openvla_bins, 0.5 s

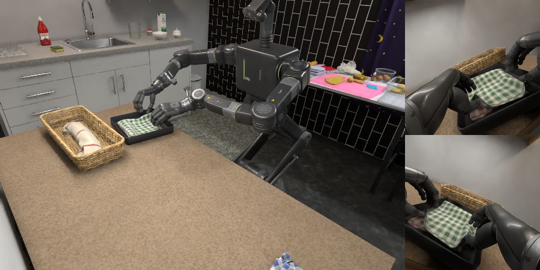R -288 -121 1290, -15 99 -7, -65 -16 -74, 26, tips 15 26 124, 21 67 125, 4 67 125, -13 68 121, -28 70 109. L -207 -64 1197, -59 67 44, 73 21 65, 26, tips 15 -26 125, 21 -67 125, 4 -67 125, -12 -68 122, -28 -69 109. Base. Camera 603, 4 -87 -50

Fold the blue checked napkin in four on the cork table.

135 122 130 128 128 128 70 128 128 128 128 128 128 128 128 128 128 128 128 128 128 128 134 122 130 128 128 128 69 128 128 128 128 128 128 128 128 128 128 128 128 128 128 128 128 128 128
